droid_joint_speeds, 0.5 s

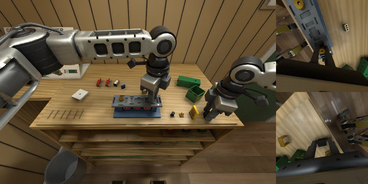R joints 94 72 -102 122 87 -83 -19, 359 -289 31, 0 0 -100, -94 35 0, 40. L joints 94 5 -89 90 94 -91 140, 389 -58 93, -1 0 -100, 81 -58 0, 18. Torso joints 398. Base. Head 0 45. Camera 121 0 394, 71 0 -71, 0 -100 0

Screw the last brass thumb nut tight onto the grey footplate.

[0.00, 0.00, 0.00, 0.00, 0.00, 0.00, 0.00, 0.64, -0.01, 0.00, 0.01, 0.01, -0.01, -0.02, -1.04, 0.90, -0.001, 0.000, 0.000, 0.000, 0.00, 0.00]
